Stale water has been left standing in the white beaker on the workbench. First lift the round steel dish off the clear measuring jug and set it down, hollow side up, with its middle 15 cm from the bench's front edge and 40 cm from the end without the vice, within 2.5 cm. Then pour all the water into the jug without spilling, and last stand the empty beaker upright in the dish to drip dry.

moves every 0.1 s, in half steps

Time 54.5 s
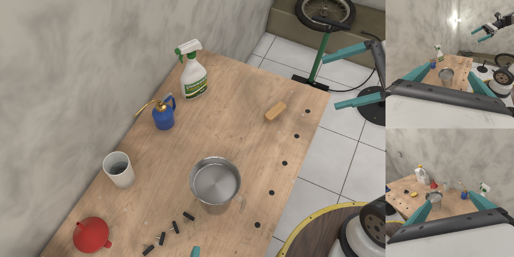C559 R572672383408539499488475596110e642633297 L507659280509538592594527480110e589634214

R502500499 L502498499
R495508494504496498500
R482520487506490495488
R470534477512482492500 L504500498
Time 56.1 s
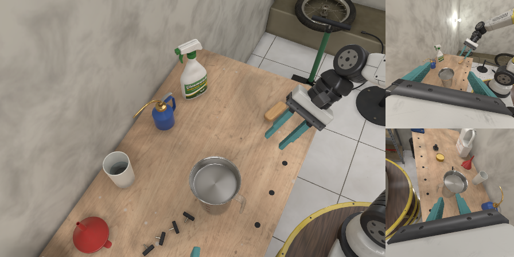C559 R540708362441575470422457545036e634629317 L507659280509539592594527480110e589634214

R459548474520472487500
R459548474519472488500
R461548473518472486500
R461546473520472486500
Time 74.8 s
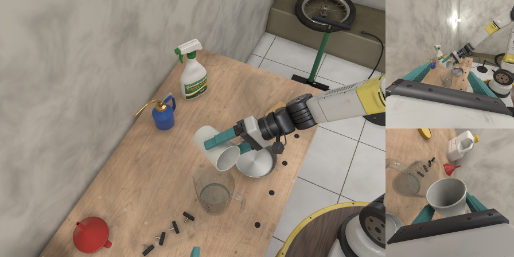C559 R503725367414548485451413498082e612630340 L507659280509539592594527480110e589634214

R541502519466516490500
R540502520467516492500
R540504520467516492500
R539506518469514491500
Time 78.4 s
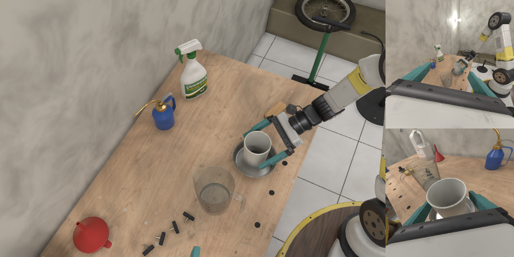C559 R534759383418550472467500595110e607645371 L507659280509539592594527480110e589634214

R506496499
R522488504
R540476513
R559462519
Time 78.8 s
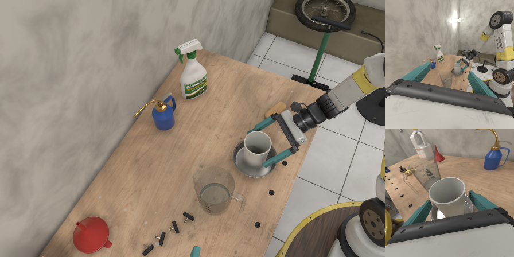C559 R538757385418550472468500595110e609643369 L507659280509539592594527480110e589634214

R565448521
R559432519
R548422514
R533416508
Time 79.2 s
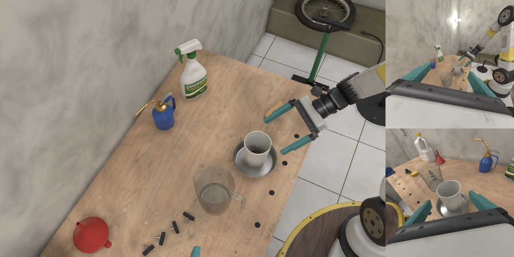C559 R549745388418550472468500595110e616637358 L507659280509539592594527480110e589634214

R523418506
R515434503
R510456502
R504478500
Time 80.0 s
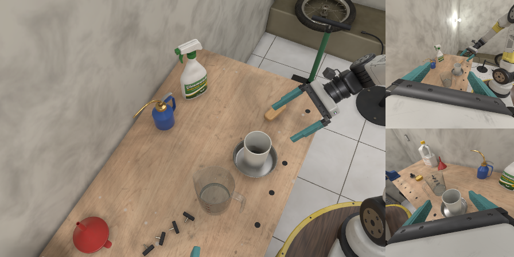C559 R554728390418550472467500595110e619633347 L507659280509539592594527480110e589634214

hold
R501500497
hold
hold
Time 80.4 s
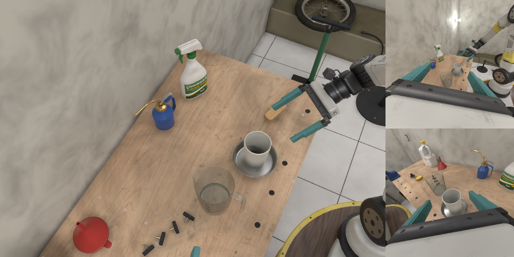C559 R554729390418550472468500595110e619633347 L507659280509539592594527480110e589634214

hold
hold
hold
hold
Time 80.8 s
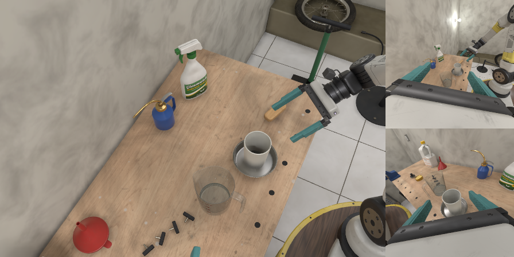C559 R554729390418550472467500595110e619633347 L507659280509539592594527480110e589634214

hold
hold
hold
hold
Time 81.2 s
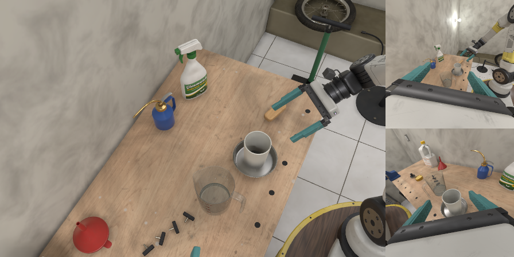C559 R554729390418550472467500595110e619633347 L507659280509539592594527480110e589634214

hold
hold
hold
hold
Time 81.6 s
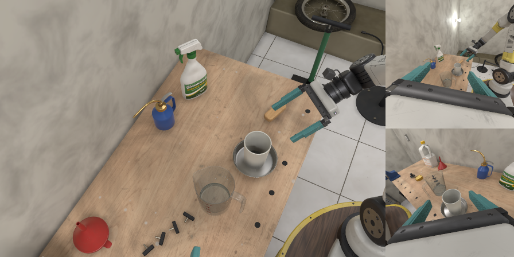C559 R554729390418550472467500595110e619633347 L507659280509539592594527480110e589634214

done
